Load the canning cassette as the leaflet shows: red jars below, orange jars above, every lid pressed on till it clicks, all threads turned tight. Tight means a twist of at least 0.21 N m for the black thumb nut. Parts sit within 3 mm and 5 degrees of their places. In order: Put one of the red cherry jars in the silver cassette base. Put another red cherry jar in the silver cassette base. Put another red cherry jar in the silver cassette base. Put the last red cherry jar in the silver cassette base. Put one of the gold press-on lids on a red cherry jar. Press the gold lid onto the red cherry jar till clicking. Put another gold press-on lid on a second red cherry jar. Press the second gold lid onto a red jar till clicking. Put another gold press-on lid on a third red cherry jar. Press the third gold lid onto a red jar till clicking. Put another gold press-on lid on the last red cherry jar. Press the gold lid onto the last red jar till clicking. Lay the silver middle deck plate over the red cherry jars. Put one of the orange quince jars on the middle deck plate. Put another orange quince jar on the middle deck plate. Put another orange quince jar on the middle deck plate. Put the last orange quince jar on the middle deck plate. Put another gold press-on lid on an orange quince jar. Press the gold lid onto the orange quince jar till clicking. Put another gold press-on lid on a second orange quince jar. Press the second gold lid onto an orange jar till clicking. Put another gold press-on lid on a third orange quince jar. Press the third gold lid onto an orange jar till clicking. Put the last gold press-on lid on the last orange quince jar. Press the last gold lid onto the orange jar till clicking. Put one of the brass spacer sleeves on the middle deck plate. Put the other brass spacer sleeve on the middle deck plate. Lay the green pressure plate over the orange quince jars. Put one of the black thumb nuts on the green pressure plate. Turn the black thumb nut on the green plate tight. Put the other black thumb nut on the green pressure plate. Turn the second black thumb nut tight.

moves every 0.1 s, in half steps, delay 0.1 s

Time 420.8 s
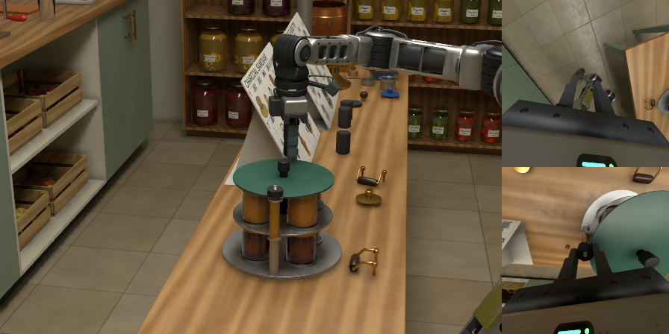C521 R523650659500600500496500400029e572607710 L601628503500600500431500572030e661604480

R500500500500610500500
R500500500500610500500e498498499
R500500500500610500500
R500500500500608500500
R500500500500608500500
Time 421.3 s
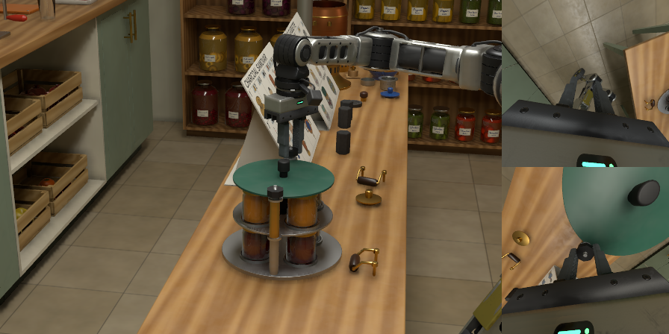C521 R523650659500600499414500450029e573607710 L600628503500600500431500572030e661604480

R500500500501610498500e498494499
R500500500501610498500
R498500499501610498500
R498498499501610498500
R498498499500610500500
